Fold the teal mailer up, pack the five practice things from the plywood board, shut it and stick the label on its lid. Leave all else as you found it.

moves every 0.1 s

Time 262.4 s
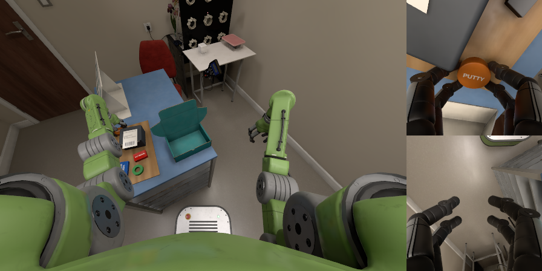C557 R577653341500600500400500498043t518470646i518530646m482530646r482470646e561613269 L371679368491599509427500432041t518528647i518471647m482474648r482525648e419607298 E500557

L501496498t500487496i500519494m500515494r500486494
L501477498i500518495
L501457499
L502446498500499500500i500518495m500515495r500485495
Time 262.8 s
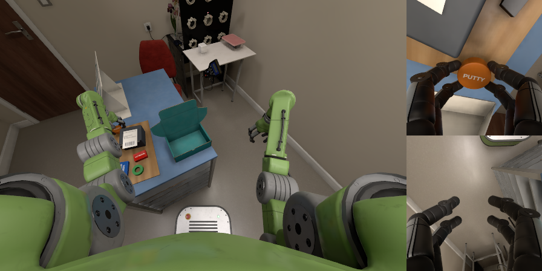C558 R577653341500600500400500498043t518470646i518530646m482530646r482470646e561613269 L371671368491599509427500432039t519527646i518472646m482475646r482525646e420605297 E500557

L505449494500498500500t500486496i500521494m500517494r500483494
L511459486500495500500t500484495i500523493m500519493r500480493
L518471477499492499500t500483495i500524492m500520493r500479493
L526484467499489499500
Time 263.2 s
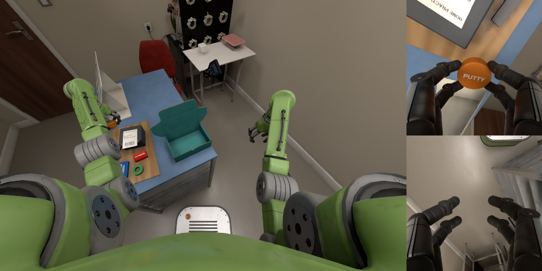C558 R577653341500600500400500498043t518470646i518530646m482530646r482470646e561613269 L375655363490599509431500427038t519527646i518473646m482476646r482524646e423602293 E500557

L531492460499486499500
L535498456499484499500
L536499457499483499500
L539502460497483499500e527510468
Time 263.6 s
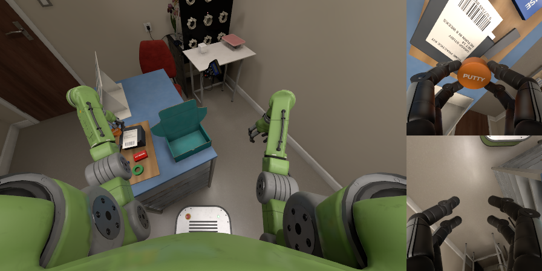C557 R577653342500600500400500498043t518470646i518530646m482530646r482470646e561613269 L388653347489599508448501415038t519527646i518473646m482476646r482524646e435608278 E500557

L542503464496482499500e526508471
L544504468496482498500e523508475
L546506471496482498500e521508477
L548507474495481498500e519508480
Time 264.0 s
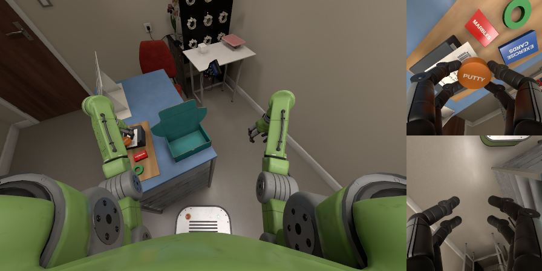C557 R576653342500600500400500498043t518470646i518530646m482530646r482470646e561613270 L406655334489599501471498404038t519527646i518473646m482476646r482524646e445613266 E500557

L549506477494481498500e517505484
L550506481494481497500e514503488
L551507485494481498500e512500492
L552507492494481499500e511499496
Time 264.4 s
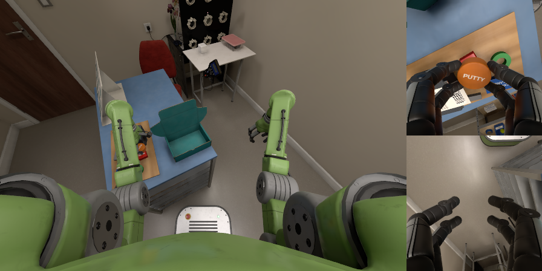C557 R576653342500600500400500498043t518470646i518530646m482530646r482470646e561613270 L426657327492599492497491400038t519527646i518473646m482476646r482524646e451615260 E500557

L552505499496482499500e510498501
L551503507499482500500e509497506
L551501515502482502500e510498511
L550499521504482503500e511499516
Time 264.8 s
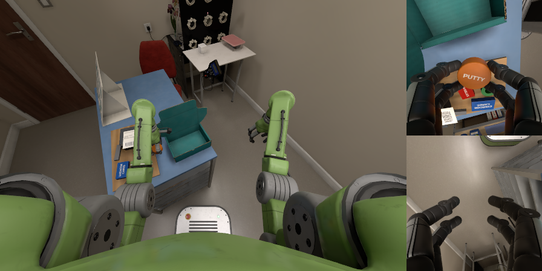C557 R576654342500600500400500498043t518470646i518530646m482530646r482470646e561614270 L447659329493599488522490403038t519527646i518473646m482476646r482524646e455614262 E500557

L549497524505482503500
L549496525506483503500
L545496524506485503500
L529497515505490502500
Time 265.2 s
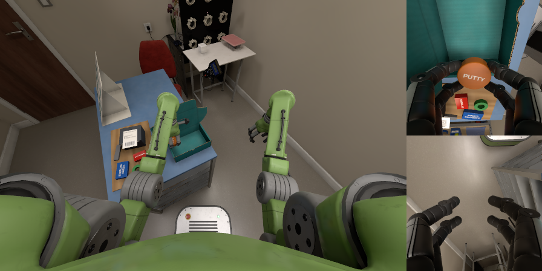C557 R576653342500600500400500498043t518470646i518530646m482530646r482470646e561613269 L466658340489599492545498411038t519527646i518473646m482476646r482524646e461612270 E500557

L512498505
hold
L499499499t499489497i501517496m501513496r501487496
Li501517496m501513496r501487496
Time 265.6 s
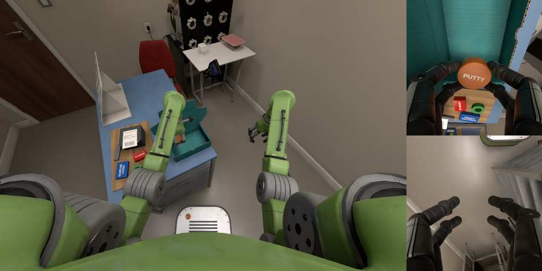C557 R576653342500600500400500498043t518470646i518530646m482530646r482470646e561613269 L469658341489599494548500412038t519527646i518473646m482475646r482524646e462611271 E500557

Li501517496m501513496r501487496
L499499500i501517495m501513496r501487496
Li501517495m501513496r501487496
Li501517495m501514496r501487496
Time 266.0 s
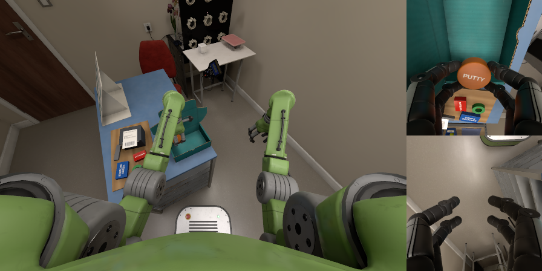C557 R576653342500600500400500498043t518470646i518530646m482530646r482470646e561613269 L469657342489599494548500412039t519527646i518472646m482475646r482524646e462611271 E500557

Li501517495m501514496r501487496
Li501517495m501514496r501487496
L499499499i501517495m501514496r501487496
L499510498i501517495m501513496r501487496
L500528497i501517495m501513496r501487496
L500541496i501517495m501514496r501487496
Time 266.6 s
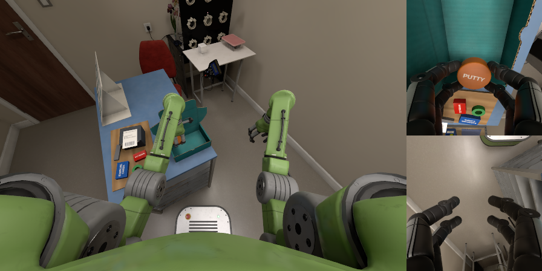C557 R576653342500600500400500498043t518470646i518530646m482530646r482470646e561613270 L469662341489599494548500412039t519527646i518472646m482475646r482524646e462614270 E500557

L500542497t499487497i501518495m501515496r501486496
L500537497t499486496i501521494m501517495r501483495
L500531498t499484495i501523493m501519494r501481494
Re500499501 L500520499t500492498i501512497m501510497r501490497e500515499
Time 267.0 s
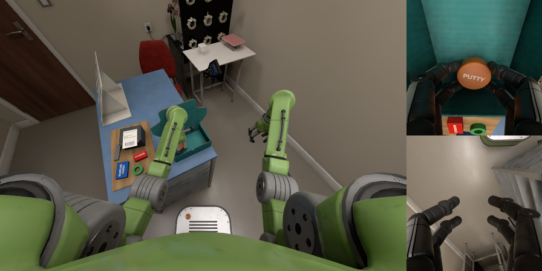C557 R576653342500600500400500498043t518470646i518530646m482530646r482470646e561613269 L469678341489599494548500412038t518527646i518472646m482475646r482524646e462622269 E500557

L499509499t501500500i500500501m500501500r500501500
Lt500501500i500499500m500499500
Lt500502500i500498500m500498500r500502500
Lt500502500i500498500m500498500r500502500
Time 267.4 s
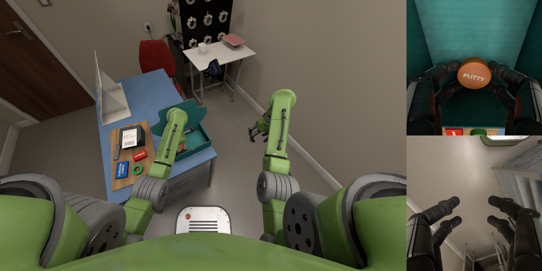C557 R576652342500600500400500498043t518470646i518530646m482530646r482470646e561612269 L469680341489599494548500412043t519529647i518470647m482473646r482526646e461623268 E500557

Lt500503500i500498500m500497500r500502500
Lt500508500i500492500m500491500r500511500
Lm500491500r500510500
hold
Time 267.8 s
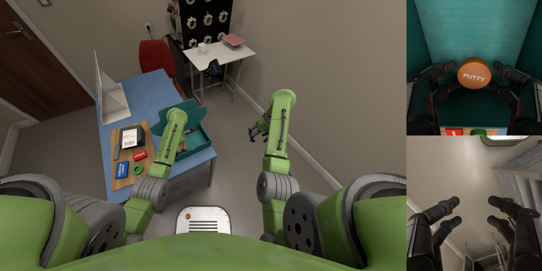C557 R576652342500600500400500498043t518470646i518530646m482530646r482470646e561612269 L469680341489599494548500412057t519537647i518463647m482465646r482535646e461623268 E500557

Li500498500
hold
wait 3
L500491499
L500475499
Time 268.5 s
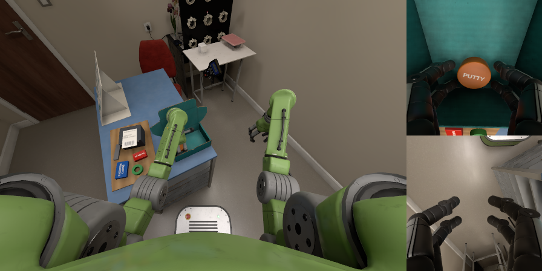C557 R576652342500600500400500498043t518470646i518530646m482530646r482470646e561612269 L469679341489599494548500412059t519537647i518462647m482463646r482537646e461623268 E500557

L500463498
L501460497
L502461495
L503461493
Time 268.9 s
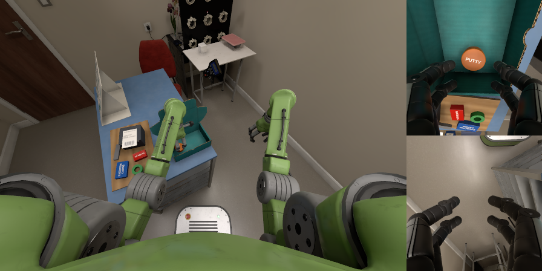C557 R576652342500600500400500498043t518470646i518530646m482530646r482470646e561612270 L469663340489599495548501412059t519537647i518462647m482463646r482537646e462615268 E500557

L503469493
L501484496
hold
hold
